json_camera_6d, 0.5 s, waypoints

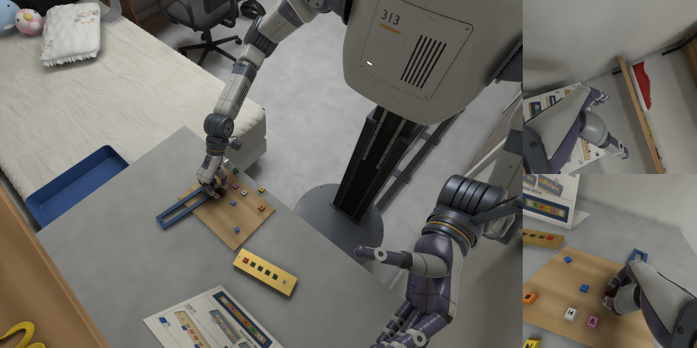R -133 64 954, 31 72 62, -71 61 -36, 1, tips 15 35 124, 16 58 126, 7 44 67, -9 40 59, -21 40 54. L 139 155 352, -98 9 -19, -14 -95 29, 96, tips 15 12 123, 21 -106 124, 4 -106 125, -13 -107 122, -28 -104 102. Base. Camera 1642, -3 -53 -85
{"right": {"position": [-0.133, 0.064, 0.954], "rotation": [0.635, 0.324, -0.701, -0.707, 0.609, -0.358], "gripper": 0.001, "thumb": [0.015, 0.035, 0.124], "index": [0.016, 0.058, 0.126], "middle": [0.007, 0.044, 0.067], "ring": [-0.009, 0.040, 0.059], "little": [-0.021, 0.040, 0.054]}, "left": {"position": [0.139, 0.155, 0.352], "rotation": [0.151, -0.307, -0.940, -0.145, -0.947, 0.286], "gripper": 0.096, "thumb": [0.015, 0.012, 0.123], "index": [0.021, -0.106, 0.124], "middle": [0.004, -0.106, 0.125], "ring": [-0.013, -0.107, 0.122], "little": [-0.028, -0.104, 0.102]}, "base": [0.000, 0.000, 0.000]}

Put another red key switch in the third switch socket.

{"right": {"position": [-0.134, 0.051, 0.915], "rotation": [0.635, 0.324, -0.701, -0.707, 0.610, -0.358], "gripper": 0.000, "thumb": [0.016, 0.042, 0.122], "index": [0.017, 0.051, 0.123], "middle": [0.007, 0.044, 0.064], "ring": [-0.010, 0.042, 0.057], "little": [-0.021, 0.041, 0.051]}, "left": {"position": [0.139, 0.155, 0.352], "rotation": [0.151, -0.308, -0.939, -0.145, -0.947, 0.287], "gripper": 0.096, "thumb": [0.015, 0.012, 0.123], "index": [0.021, -0.106, 0.124], "middle": [0.004, -0.106, 0.125], "ring": [-0.013, -0.107, 0.122], "little": [-0.028, -0.104, 0.102]}, "base": [-0.001, 0.000, 0.000]}
